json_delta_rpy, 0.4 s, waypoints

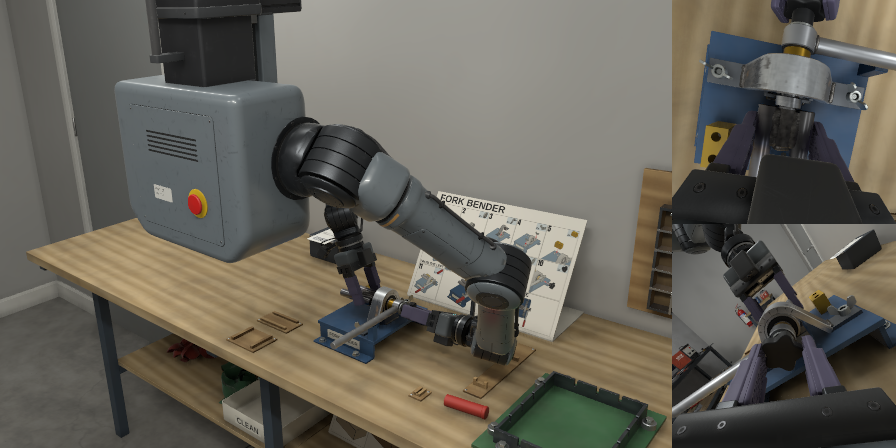R 464 -78 84, -1 100 0, 90 1 -45, 41. L 462 57 90, 0 -38 -92, -100 0 0, 59. Base. Camera -702 -908 818, 70 63 -34, 67 -75 -3

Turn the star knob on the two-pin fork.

{"right": {"position": {"x": 1.1, "y": -0.4, "z": 0.5}, "rotation": {"roll": -0.5, "pitch": 54.6, "yaw": -0.6}, "grip": 0.34}, "left": {"position": {"x": 0.8, "y": 0.2, "z": 2.1}, "rotation": {"roll": 0.0, "pitch": -0.1, "yaw": -0.2}, "grip": 0.50}, "base": {"forward": -0.1, "left": 0.0, "turn_left": 0.0}}
